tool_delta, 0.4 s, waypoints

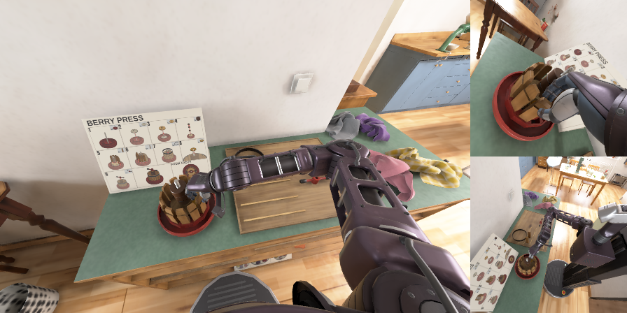R -115 451 239, -13 99 5, -93 -13 34, 21, tips 13 22 104, 20 56 105, 6 56 106, -8 34 55, -18 33 50. Base. Camera 1382, 0 74 68, 100 0 0

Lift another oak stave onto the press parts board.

R500499505500500500498t500502500i500498501m500497500l500500500 B500500500
